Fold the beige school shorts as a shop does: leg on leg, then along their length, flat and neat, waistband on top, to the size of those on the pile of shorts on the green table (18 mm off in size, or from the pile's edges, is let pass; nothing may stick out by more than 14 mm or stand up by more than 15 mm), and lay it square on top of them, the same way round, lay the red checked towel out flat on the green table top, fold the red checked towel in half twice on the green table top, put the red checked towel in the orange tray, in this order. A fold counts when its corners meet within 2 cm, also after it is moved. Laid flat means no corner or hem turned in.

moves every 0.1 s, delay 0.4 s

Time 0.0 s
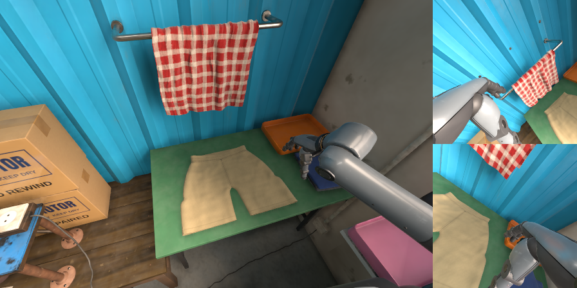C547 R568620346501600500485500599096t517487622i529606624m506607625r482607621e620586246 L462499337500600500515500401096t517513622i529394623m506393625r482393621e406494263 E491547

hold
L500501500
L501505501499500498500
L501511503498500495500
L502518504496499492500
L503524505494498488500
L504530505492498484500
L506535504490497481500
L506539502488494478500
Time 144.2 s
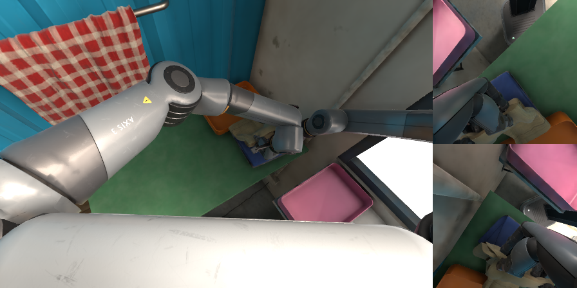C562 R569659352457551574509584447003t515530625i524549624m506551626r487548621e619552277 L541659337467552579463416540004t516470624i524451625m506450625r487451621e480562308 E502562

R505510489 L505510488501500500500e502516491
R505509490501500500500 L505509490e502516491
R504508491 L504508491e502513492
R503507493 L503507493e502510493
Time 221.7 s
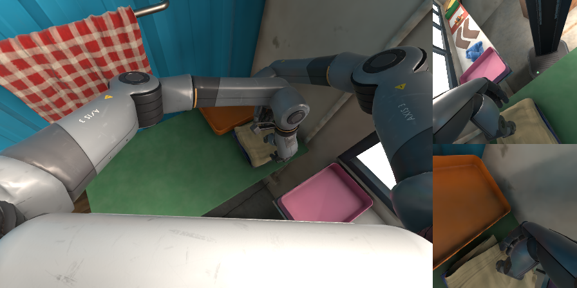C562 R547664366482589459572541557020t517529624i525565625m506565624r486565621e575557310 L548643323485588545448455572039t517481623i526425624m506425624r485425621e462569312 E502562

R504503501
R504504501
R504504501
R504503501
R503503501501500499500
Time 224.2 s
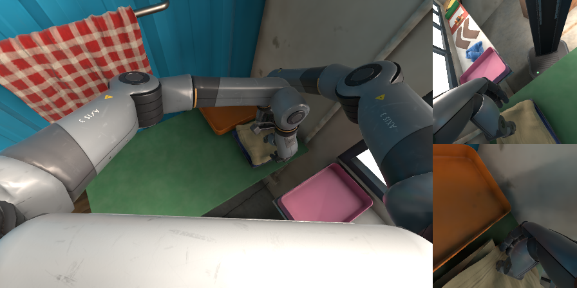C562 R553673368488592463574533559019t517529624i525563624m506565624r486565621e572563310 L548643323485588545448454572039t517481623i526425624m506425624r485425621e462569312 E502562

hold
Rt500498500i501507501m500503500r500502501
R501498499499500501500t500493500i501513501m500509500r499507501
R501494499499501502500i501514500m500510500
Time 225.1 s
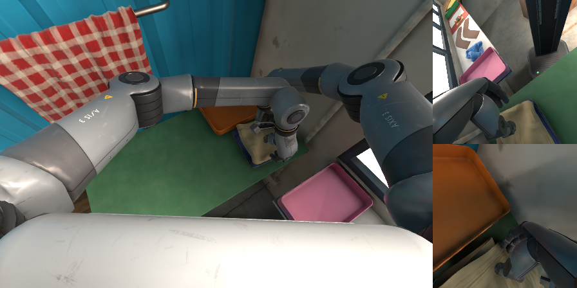C562 R553672367486592464574534558034t517523624i526574625m506573625r485571621e573562310 L548643323485588545448455572039t517481623i526425624m506425624r485425621e462569312 E502562

R502485500499501504500i499493500
R502486501499502504500
R503488500499502503500i500497500
R503490500499501502500
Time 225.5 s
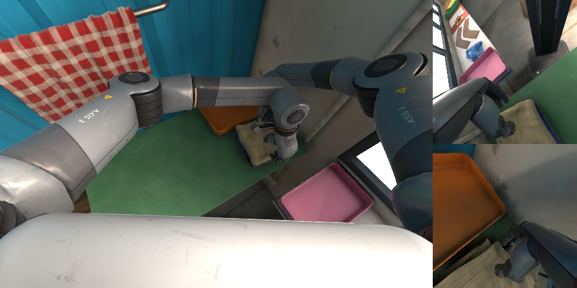C562 R553667367481591464573538556038t517522624i527579625m506573625r485572621e577559310 L548643323485588545448455572039t517481623i526425624m506425624r485425621e462569312 E502562

R502492500499501502500
R501495500
R500498500500500501500
R499500500
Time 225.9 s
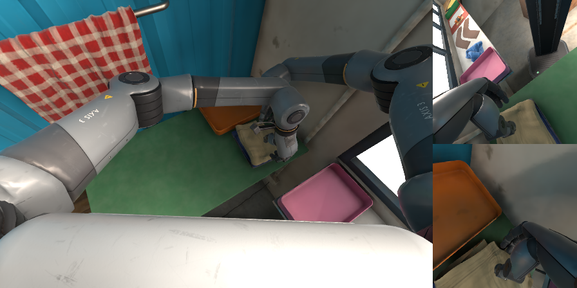C562 R554661368475590463573542554034t517522624i526572625m506572625r485572621e582555309 L548643323485588545448455572039t517481623i526425624m506425624r485425621e462569312 E502562

hold
hold
hold
R497499499500501501500t500502500i500499500m500499500r500498500
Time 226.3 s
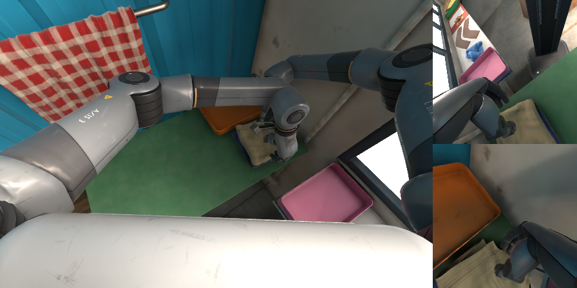C562 R555659368474589463572544554034t517522624i526572625m506572625r485572621e584553308 L548643323485588545448455572039t517481623i526425624m506425624r485425621e462569312 E502562

R494499498499501502500t501508498i500496499m500498499
R491500498498501503500t500503500i500499500m500499500
R490500498498502503500t500508498i500496499m500497499
R489501497498502503500t500499500i500500501m500500501
R488502497498502504500t500497501e496501501
R488504497498502504500t500495501e495505502
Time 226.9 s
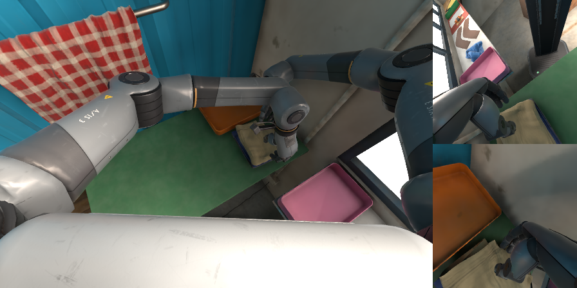C562 R553659367472588462572545553030t517524623i526571624m506571624r485571621e584554308 L548643323485588545448454572039t517481623i526425624m506425624r485425621e462569312 E502562

R488505497498502504500e496507501
R488507496497502504500
R489506497498502504500
R491506498498502503500
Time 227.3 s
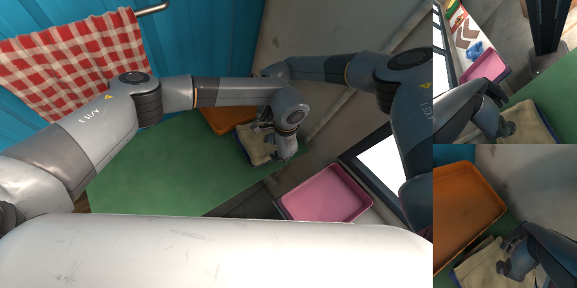C562 R548660366466585460571551549027t517527623i526569625m506570625r485570621e582555308 L548643323485588545448454572039t517481623i526425624m506425624r485425621e462569312 E502562

R493506498499501502500
R496505499500501501500
R499505500
R500505500
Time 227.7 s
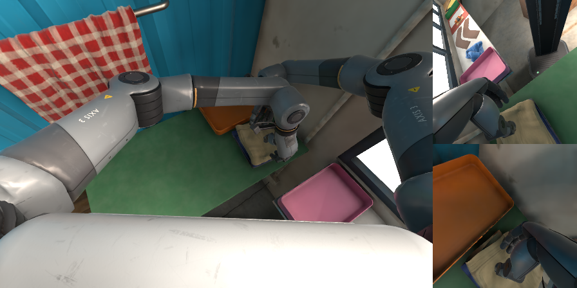C562 R543662365460582459569557545030t517524623i526570625m506571625r485570621e581558309 L548642323485588545448455572039t517481623i526425624m506425624r485425621e462569312 E502562

R500506499
R500507500
R500507500
R499506500
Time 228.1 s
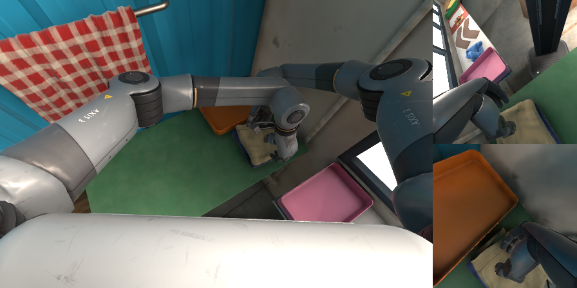C562 R541664365458581458568558544030t517524623i526570625m506571625r485570621e579561309 L548642323485588545448454572039t517481623i526425624m506425624r485425621e462569312 E502562

R500506500
R500505500
R500504500
R500503500
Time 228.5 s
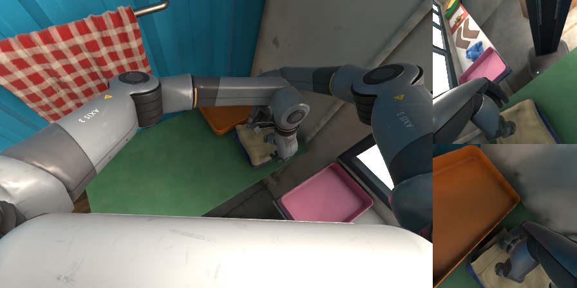C562 R541667364458580458568559543030t517524623i526570625m506571625r485570621e578563308 L548642323485588545448454572039t517481623i526425624m506425624r485425621e462569312 E502562

Ri500501499m500500499
Ri500502499
Ri500502500
hold
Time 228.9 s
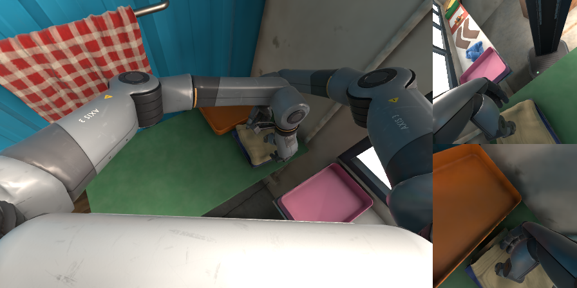C562 R541669365458581459569558544029t517524623i526569625m506570625r485570621e577565308 L548642323485588545448454572039t517481623i526425624m506425624r485425621e462569312 E502562

R499500500
R498500500
R497500500i500502500
R497500500m500500501
R497500499
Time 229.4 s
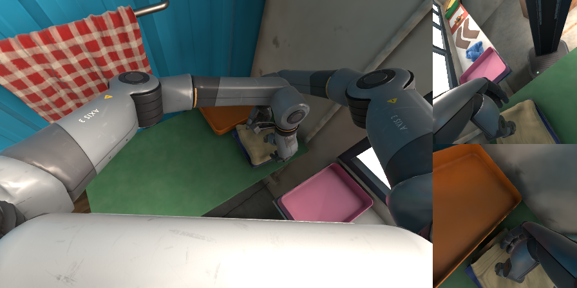C562 R541670365458581459569558544029t517524623i526570624m506570624r485570621e577565308 L548642323485588545448454572039t517481623i526425624m506425624r485425621e462569312 E502562

R497500499i500501501
R497500500i500500501
R496500500
R496501500
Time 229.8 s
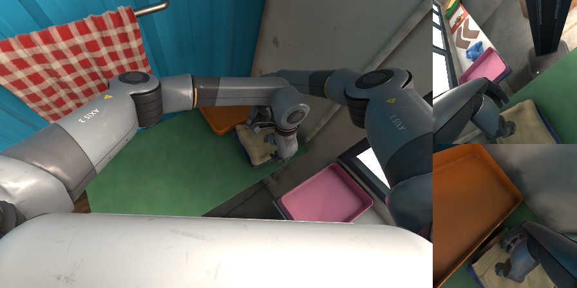C562 R540670365458581459569558543030t517524623i526571624m506570625r485570621e576565308 L548642323485588545448454572039t517481623i526425624m506425624r485425621e462569312 E502562

R496501500
hold
R498500500i500499500
hold
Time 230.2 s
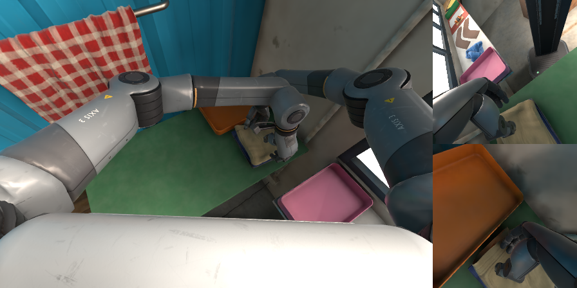C562 R538670365458581459569558544030t517524623i526571625m506570625r485570621e576565308 L548642323485588545448454572039t517481623i526425624m506425624r485425621e462569312 E502562

R499500499
Ri500500499m500500499
hold
hold
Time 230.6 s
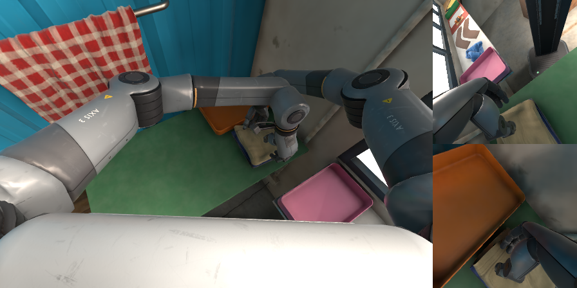C562 R537670365458581459569558544030t517524623i526570625m506570625r485570621e575565309 L548642323485588545448454572039t517481623i526425624m506425624r485425621e462569312 E502562

hold
hold
R499500499
hold
Ri500500501m500500501
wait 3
